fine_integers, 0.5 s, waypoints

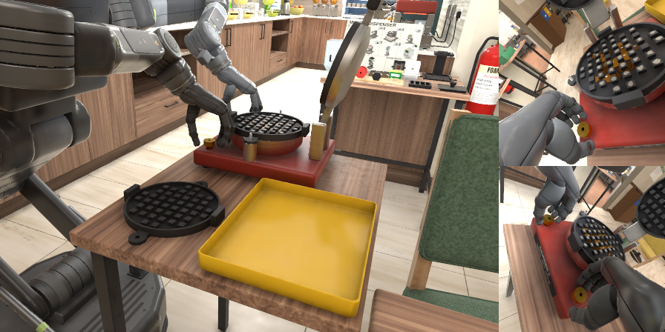R 412 84 817, -1 1 -100, 77 64 0, 37, tips 15 20 125, 21 74 126, 4 70 125, -13 73 122, -28 73 110. L 412 268 818, 0 1 -100, -94 -34 0, 37, tips 15 -21 125, 22 -73 126, 3 -73 125, -12 -72 122, -27 -74 109. Base. Camera 784 -612 1116, -33 85 -42, 92 38 5
41186,8427,81689,-13344,-28327,-42,3659,1461,2044,12464,2123,7359,12590,379,7047,12478,-1253,7264,12200,-2793,7280,10962,41207,26847,81782,-25708,17983,63,3702,1469,-2093,12460,2159,-7324,12583,329,-7267,12511,-1239,-7177,12201,-2722,-7428,10874,0,0,0

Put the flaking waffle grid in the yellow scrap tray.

41371,8503,82089,-13341,-28337,-51,4039,1473,1974,12465,2120,7399,12587,478,7725,12557,-1250,7391,12195,-2792,7548,10961,41207,26847,82182,-25713,17982,56,3786,1487,-2055,12459,2084,-7357,12585,332,-7303,12509,-1239,-7396,12201,-2718,-7531,10868,4,-6,2
